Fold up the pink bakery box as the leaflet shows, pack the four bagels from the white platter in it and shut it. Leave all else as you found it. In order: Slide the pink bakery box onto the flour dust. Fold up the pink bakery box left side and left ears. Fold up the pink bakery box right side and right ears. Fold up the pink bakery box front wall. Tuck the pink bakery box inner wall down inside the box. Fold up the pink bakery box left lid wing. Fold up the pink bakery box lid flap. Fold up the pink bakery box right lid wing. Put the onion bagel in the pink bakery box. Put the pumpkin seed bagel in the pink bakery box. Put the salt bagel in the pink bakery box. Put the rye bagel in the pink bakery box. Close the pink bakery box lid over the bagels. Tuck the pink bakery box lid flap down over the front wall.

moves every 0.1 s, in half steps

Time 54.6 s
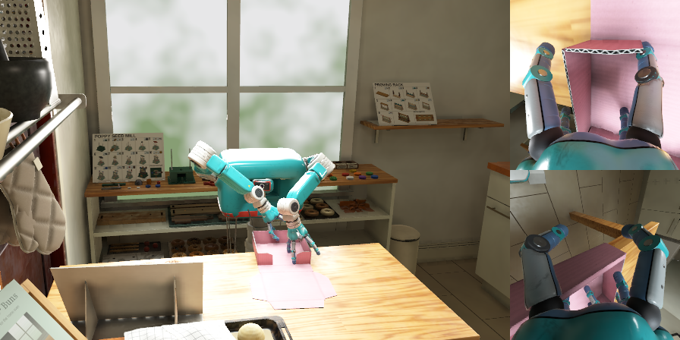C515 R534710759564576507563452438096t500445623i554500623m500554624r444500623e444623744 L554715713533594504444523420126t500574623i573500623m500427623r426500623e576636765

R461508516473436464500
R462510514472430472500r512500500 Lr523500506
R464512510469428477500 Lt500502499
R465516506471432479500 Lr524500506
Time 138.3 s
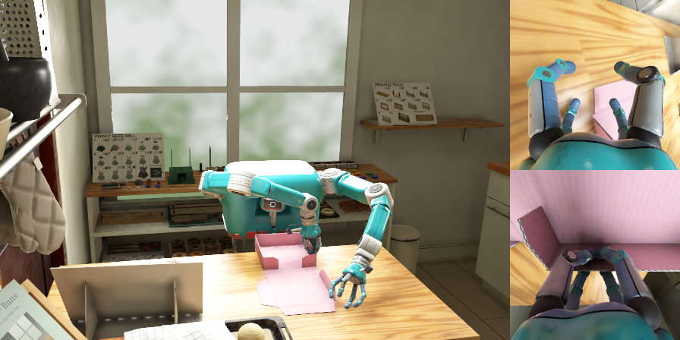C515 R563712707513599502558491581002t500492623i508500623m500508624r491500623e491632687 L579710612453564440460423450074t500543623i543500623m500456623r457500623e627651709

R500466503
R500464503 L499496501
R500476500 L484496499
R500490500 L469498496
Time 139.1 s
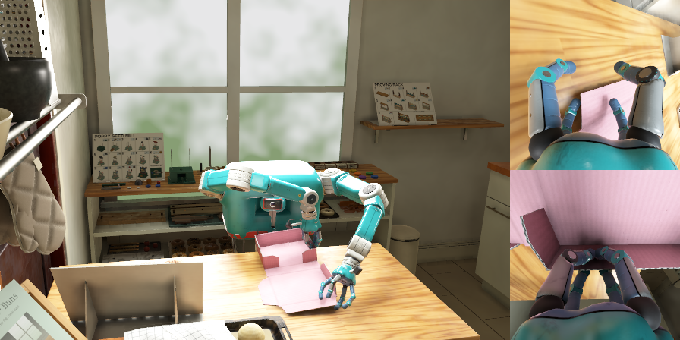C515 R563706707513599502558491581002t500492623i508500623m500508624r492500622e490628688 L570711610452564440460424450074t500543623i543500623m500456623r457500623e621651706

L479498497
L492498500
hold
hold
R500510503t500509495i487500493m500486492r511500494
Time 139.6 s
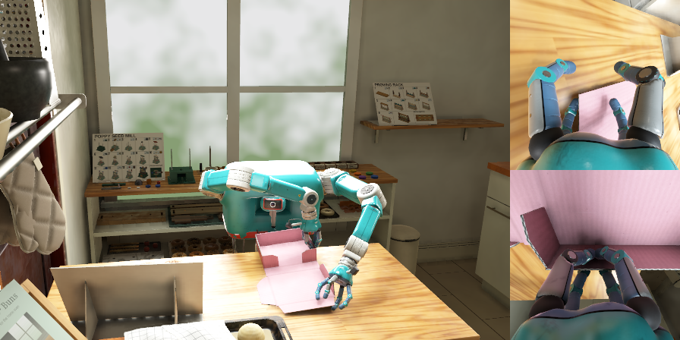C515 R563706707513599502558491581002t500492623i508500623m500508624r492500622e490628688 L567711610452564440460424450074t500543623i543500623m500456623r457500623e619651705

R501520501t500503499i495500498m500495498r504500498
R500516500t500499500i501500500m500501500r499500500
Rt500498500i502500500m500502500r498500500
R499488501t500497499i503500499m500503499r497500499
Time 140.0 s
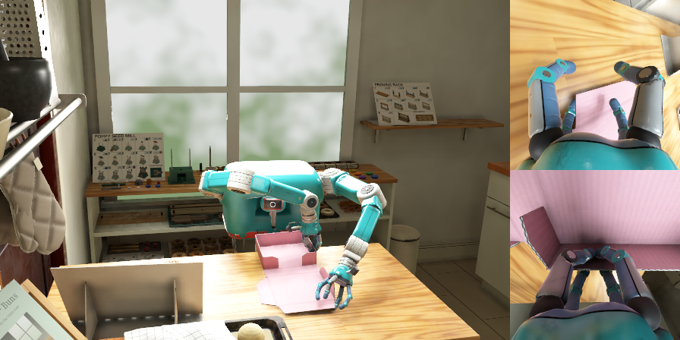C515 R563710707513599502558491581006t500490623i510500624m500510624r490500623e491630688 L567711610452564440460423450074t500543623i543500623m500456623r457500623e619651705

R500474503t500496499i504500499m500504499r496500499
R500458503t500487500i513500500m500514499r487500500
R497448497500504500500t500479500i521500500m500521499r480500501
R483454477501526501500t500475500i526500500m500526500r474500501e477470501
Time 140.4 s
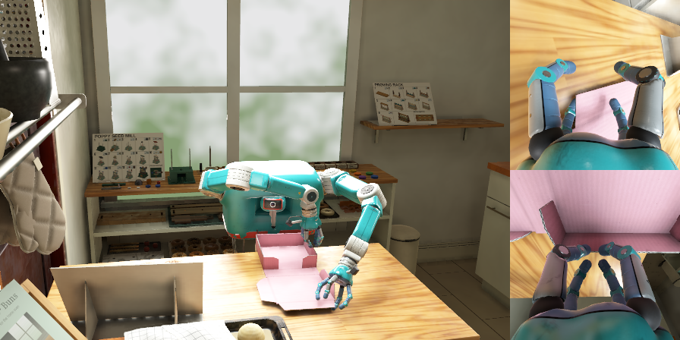C515 R563702707513599502559491580028t500479623i520500623m500520623r480500623e489626688 L567711610452564440460423450074t500543623i543500623m500456623r457500623e619651705

R469468450504552504500t500478500i524500500m500524500r477500501e467470497 Lm500501500
R463484437506568505500i516500500m500516500e466480493 L499496501
R461496432506574505500e467488492
R460500431503574506500e470488494
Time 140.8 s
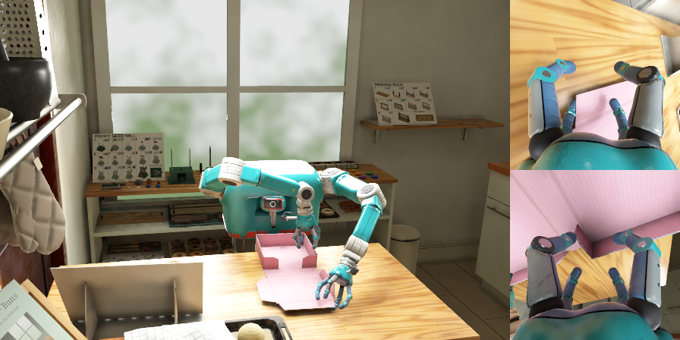C515 R556698694510599500589491545071t500457623i542500623m500542623r459500624e481621687 L567711610452564440460423450074t500543623i543500623m500456623r457500623e619651705

R460502428503574506500e473492494
R460500428505574507500e476496494
R459500430505574507500e478498494
R459500430505576507500e481500494
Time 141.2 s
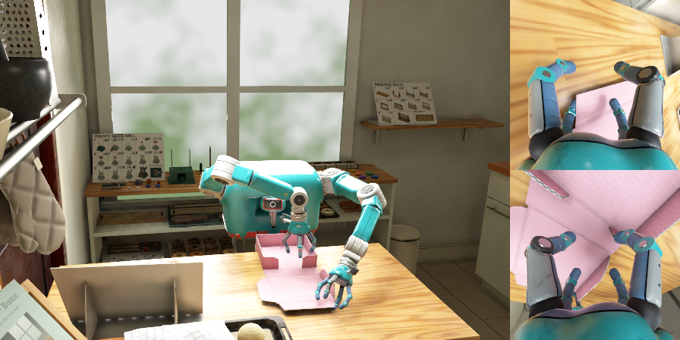C515 R546699678505600498599495490073t500457623i543500623m500543623r457500624e476620686 L567711610452564440460423450074t500543623i543500623m500456623r457500623e619651705

R461504427506574505500e485508492
R469520421504564504500e495524487
R480538412502550504500e508540485
R496558410500528503500e526562483
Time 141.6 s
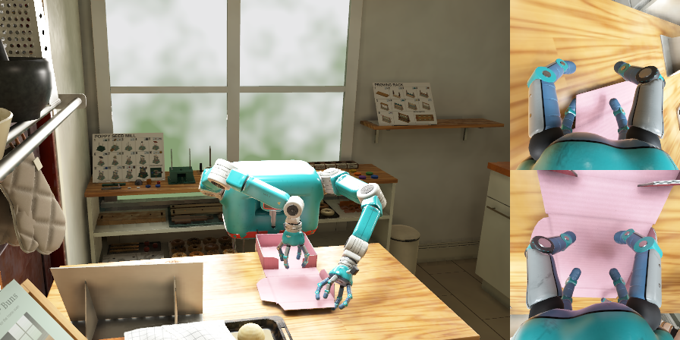C515 R540704661500600500584499445073t500457623i543500623m500543623r457500624e475625683 L567711610453564440460423450074t500543623i543500623m500456623r457500623e619651705

R506570419501510501500
R506562452
R504544484
R500532500
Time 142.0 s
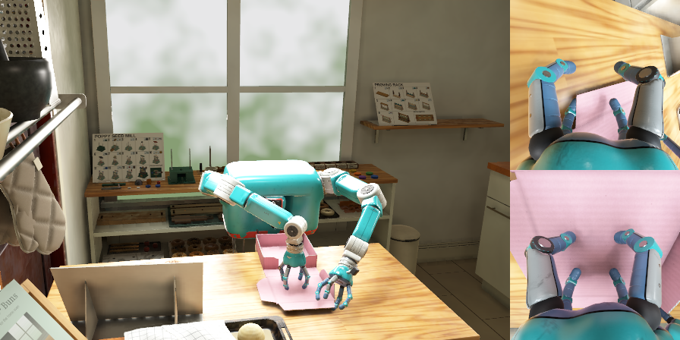C515 R541717649500600501581501442073t500457623i543500623m500543623r457500624e480638681 L567711610452564440460423450074t500543623i543500623m500456623r457500623e619651705

R500530503497500500500
R500524503
Rr499500500
Lm500505499
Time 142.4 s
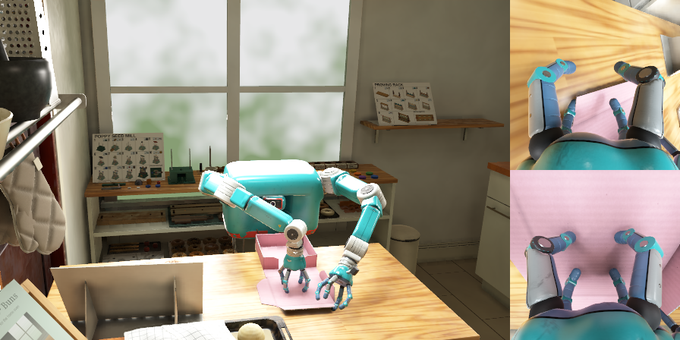C515 R541719649500600499581499442073t500457623i543500623m500543623r457500623e480640681 L567711610452564440460423450077t500543623i543500623m500453623r457500623e619651705

Lm500506499
Lm500507499
Rm500501501
R499516501 Lm500508499
R499520501 L497494500m500509499
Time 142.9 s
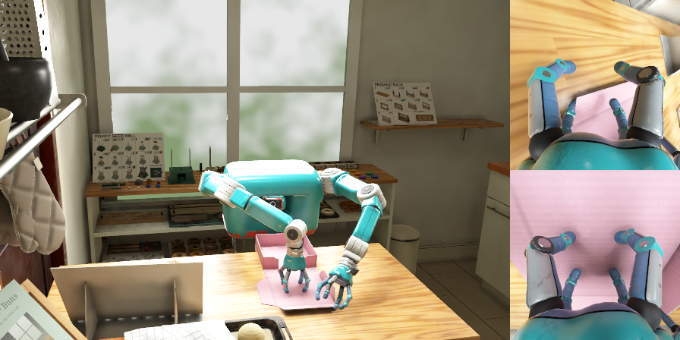C515 R541720649500600499581499442073t500457623i544500623m500543623r457500622e480640681 L567711610452564440460423450077t500543623i543500623m500453623r457500623e619652705

R499520501i499500501r498500501 L487494499500502500500
L480492498m500510499
R499520504 L484488499503502500500m500511499
Rr498500502 L490484505m500512500
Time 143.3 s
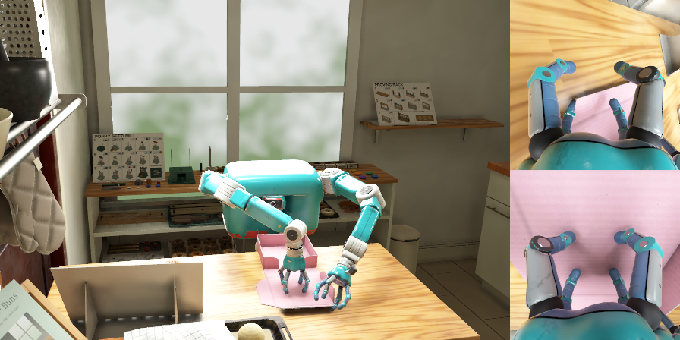C515 R541720649500600499581499441073t500456623i543500623m500543623r457500623e480640680 L566711609452564440458423451077t500543623i543500623m500453623r457500623e618652704

Rt500501501i500500502 L489476512m500513500
R500520506m500502501 L484470518m500514500
L475468521507500498500
L473474527513500495500m500513499
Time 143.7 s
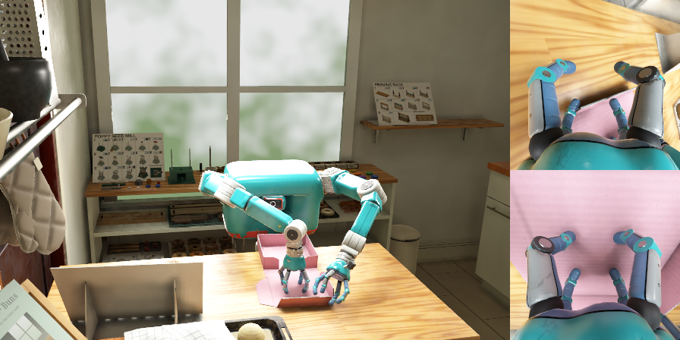C515 R541719649500600499581500441073t500456624i542500623m500543624r456500623e480640681 L565706612452565441457424451075t500543623i543500623m500455623r457500623e619646705

L469482531514498494500m500512499
Ri502500501r500500501 L469492531514498494500m500512499
Rm500501500 L473504532515498492500
Ri503500501 L487512529514498491500m500501500
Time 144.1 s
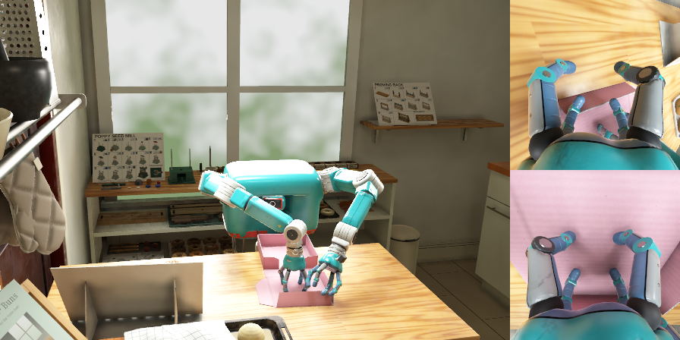C515 R541719649500600499581500441074t500456624i541500623m500544624r455500624e481640681 L559704618456573447453431445062t500543623i543500623m500469622r457500623e614637705

Rt500501499r501500500 L491516524511498491500m500496501
Ri504500501 L492518520510500492500m500493501
L496510510m500490501
Rr502500500 L499504504503500500500m500489501
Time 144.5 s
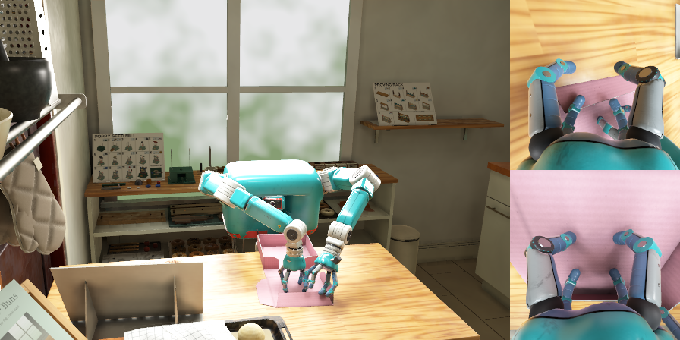C515 R541720649500600499581499441073t500457623i542500623m500544623r455500623e480640680 L558707622460578451450437441063t500543623i543500623m500467622r457500623e611634705

Ri505500501m500500499 L501500501m500488501
Lm500488500
Rt500499501r503500501 Lm500489500
Ri506500502 Lm500490500
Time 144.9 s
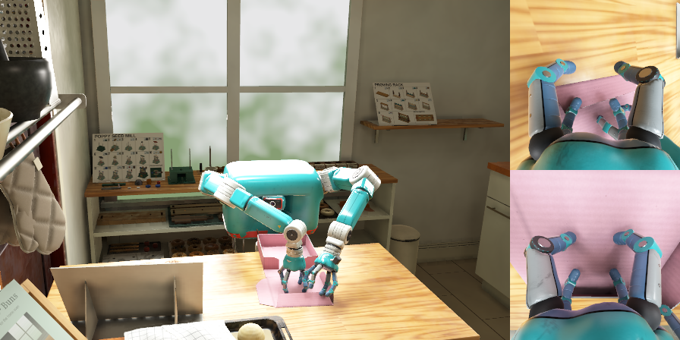C515 R541720649500600499581499441073t500457623i542500623m500544623r455500623e480640680 L558707623460578452450437440072t500543623i543500623m500458623r457500623e611634705

hold
Rm500500501
Ri507500501r504500501 L501498499t500497500i497500500m500498500r503500500
L503476497497500503500t500489500i489500500m500510500r511500500
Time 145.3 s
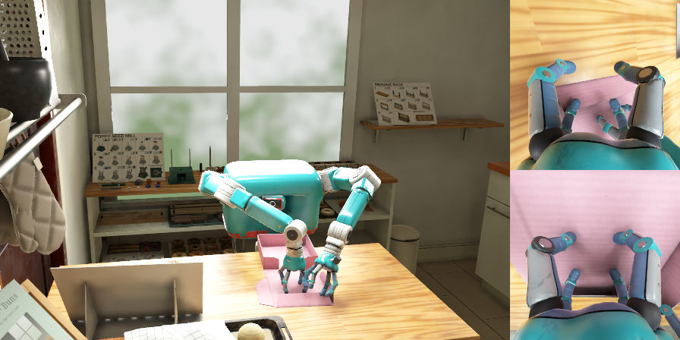C515 R541720649500600499581500441073t500457623i542500623m500544623r455500623e481640681 L558707623460578452450438440074t500543623i543500623m500456623r457500623e611634705

R500518506m500499500 L506446497492500506500t500488500i488500500m500512500r512500500
R497482506i508500502 L508430488489500509500t500488500i488500500m500512500r512500500
R495434506501500499500t500498500r505500501e486454506 L509430481490500508500t500495500i495500500m500510500r505500500
R481400494494498489500t500499500i501500500r501500500 L512452519506500500500t500496500i495500500m500505500r505500500
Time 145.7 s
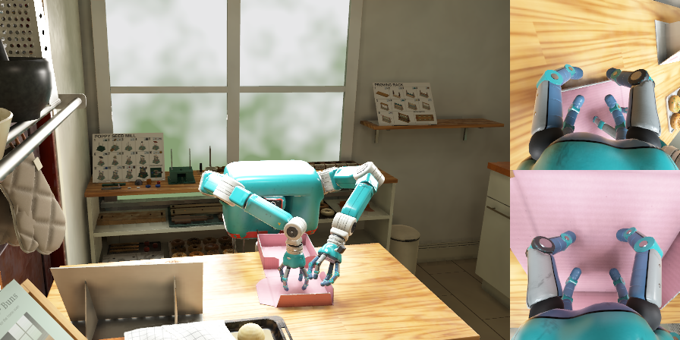C515 R540714649500600500581500441073t500456624i548500625m500543623r459500624e479636681 L560695620456573447453432444049t500530623i531500623m500468623r469500623e616630708

R462400485488492478500t500500499i496500499r499500500 L514476577524500492500t500499500i499500500m500501500r501500500e513440531
R435432468481484461500t500501500i495500499r498500499 L512494606535500488500t500495498i493500498m500505498r507500498e510436534
R414466452475478447500r498500499 L514500610538502486500t500499500i498500500m500503500r502500500
R403486446472476442500i498500499 L512504611538502486500t500495499i492500498m500509498r507500498
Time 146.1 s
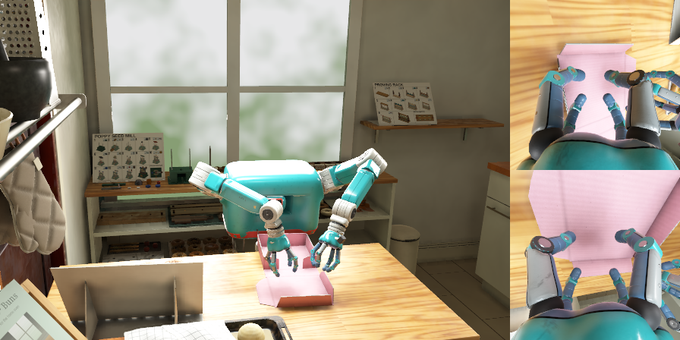C515 R528700642527595488582470452073t500457623i544500624m500543623r458500623e452626680 L563693640463586465448449431041t500526622i526500622m500472622r474500622e618617715

R404488448470474441500e325552517 L508502610536502487500t500501501i501500501m500500501r499500501
R406488449472476442500e341574529 L497500608533500487500
R409490452472478445500e367598533 L483502601531500487500
R430494464477484460500e412580528 L460504594525502488500
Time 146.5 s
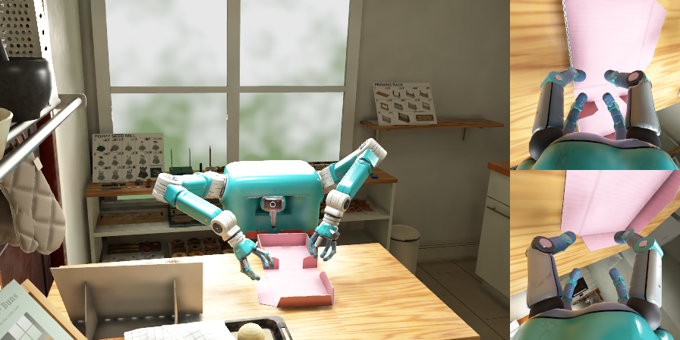C515 R512697632563575480570434473073t500457623i543500623m500543623r457500623e418641686 L564693660470594484445470423040t500527623i526500623m500473623r474500623e618608721

R465498482e462540514 L437506586518502489500
L420506576511500491500
R501498501500498500500 L410508564507500493500
L402506557504500493500
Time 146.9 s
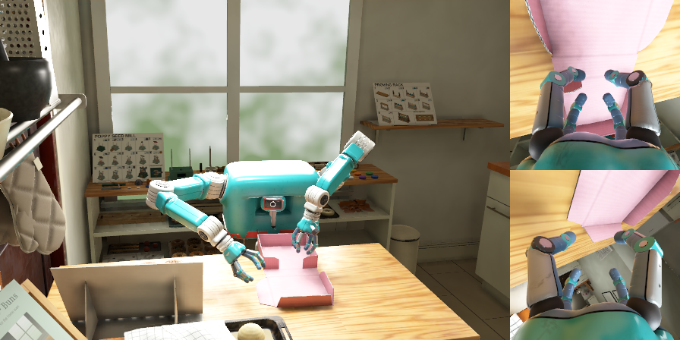C515 R506697629573564478562423482073t500457623i543500623m500543623r457500623e413647688 L547696680479598496442484420042t500527623i527500623m500473623r473500623e604602721

L399506554503500494500e402480503
L399506554501500496500
L398506553500500494500
L399506554500500494500
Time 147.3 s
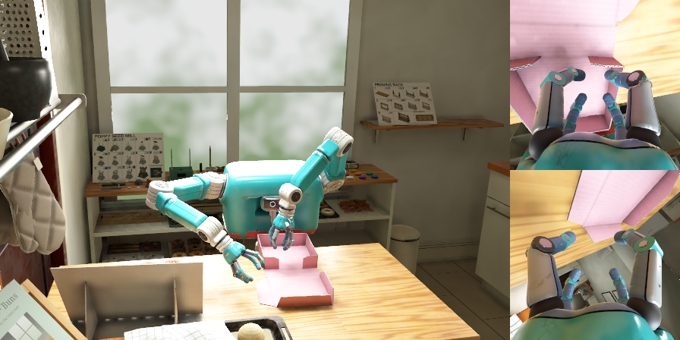C515 R505697629573564478562423482073t500457623i543500623m500543623r457500623e413647688 L526698691483599497442488420042t500527623i527500623m500473623r473500623e583598723

L399506554501500496500
R500496503 L425504540501500496500
L467500519
hold
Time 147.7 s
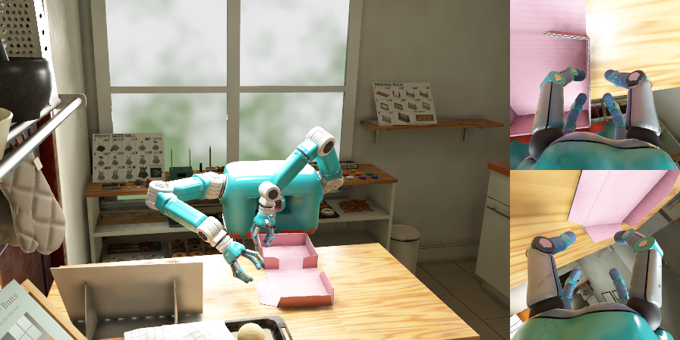C515 R505697629573564478562423482073t500457623i543500623m500543623r457500623e413647688 L511699700487599498441490420042t500527623i527500623m500473623r473500623e568599726

L501498501
hold
Le508504494
Le519512482
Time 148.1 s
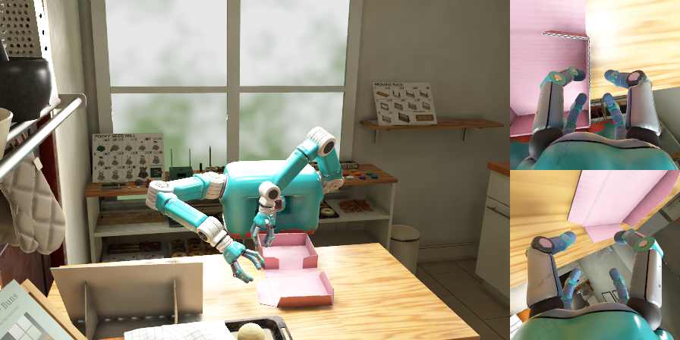C515 R505697629573564478562423482073t500457623i543500623m500543623r457500623e413647688 L511699700487599498441490420042t500527623i527500623m500473623r473500623e569600725

Le526518475
Le527520473
R500502503500502497500 L503506506t500495500i495500500m500505500r505500500e523522475
R500512506500502494500 L506524514500504500500e510522480
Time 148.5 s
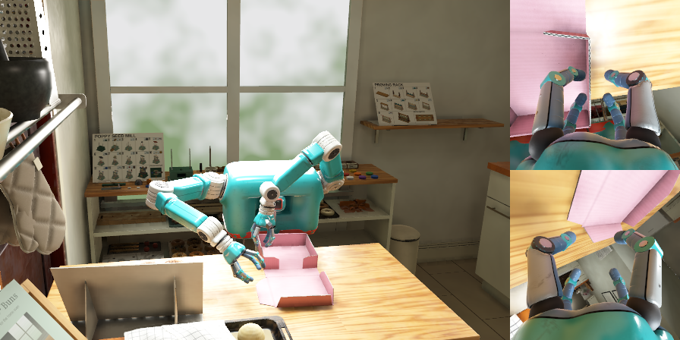C515 R506697629574564478561423482073t500457623i543500623m500543623r457500623e413647688 L511700700486599498441490420041t500527623i527500623m500473623r473500623e574604720

R499520507498500493500 L505540515t500495500i495500500m500506500r505500500e497518486
R499522507497500492500 L502544510t500495500i495500500m500506500r505500500
R500522508495502490500 L500542506t500495500i495500500m500506500r505500500
R500524508495502490500 L501534501t500495500i495500500m500506500r505500500
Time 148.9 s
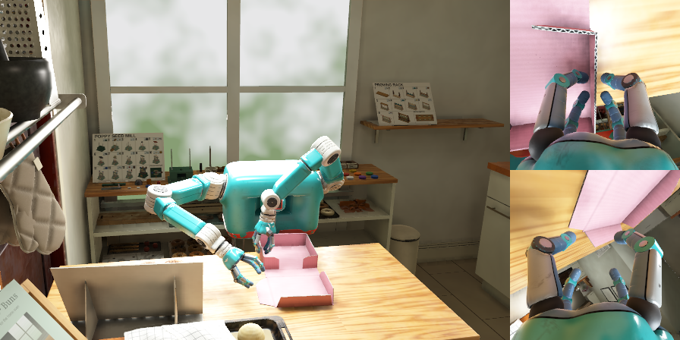C515 R506702630577559476556419483073t500457623i543500623m500543623r457500623e411652689 L512709702486599498440490421027t500520623i521500623m500480624r479500623e572608717

R500522508497500492500 L500522500t500495500i495500500m500506500r505500500e497518489
R500522508497500492500 L499510501t500495500i495500500m500506500r505500500
R502524507497500492500 Lt500495500i495500500m500506500r505500500
R502522507498502490500 Lt500495500i494500500m500506500r505500500
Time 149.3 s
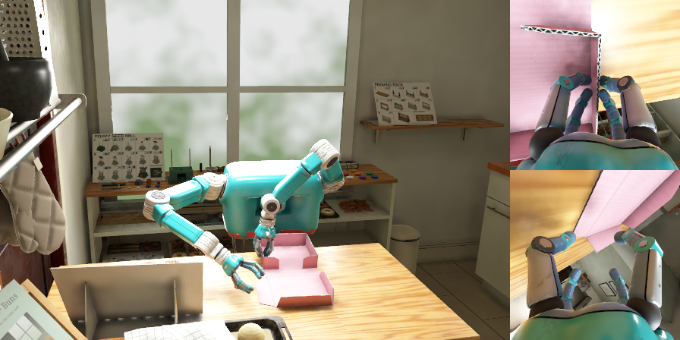C515 R506708631581553474551415485073t500457623i543500623m500543623r457500623e409659690 L512712702486599498440490421015t500514623i515500623m500486624r485500623e572610716

R500518506498502493500 Lt500495500i494500500m500506500r505500500
R500508506 Lt500495500i494500500m500506500r506500500
Lt500495500i494500500m500502499r506500500
Lt500500499r506500500
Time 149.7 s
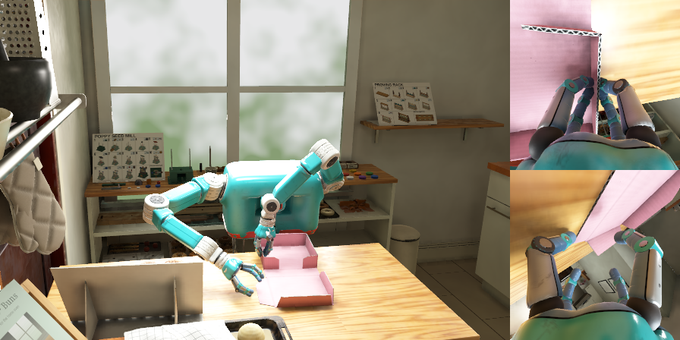C515 R506710632582550473548414485073t500457623i543500623m500543623r457500623e408662690 L512712702486599498440490421007t500510624i510500624m500490625r490500624e572610716

L500498500t500497498i495500497m500507497r504500498
Lt500492495i489500493m500514493r510500493
L500494500t500488494i484500490m500519490r515500490
L499486501t500487493i483500489m500519489r517500489
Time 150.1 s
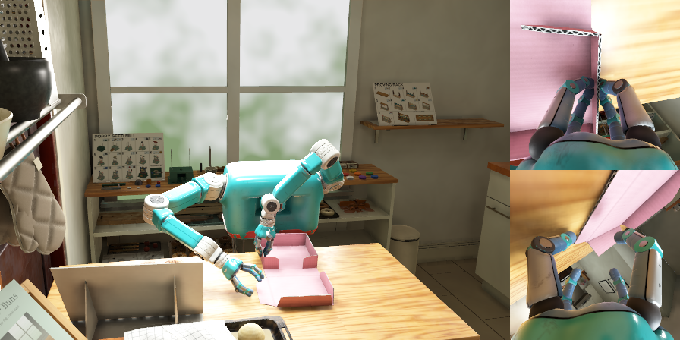C515 R506710632582550473548414485073t500457623i543500623m500543623r457500623e408662690 L512712702486599498440490421004t500509623i508500623m500492624r491500623e572610716

L499476501r516500490
L500470503
R509498502 L500474503t500489494
R529498504
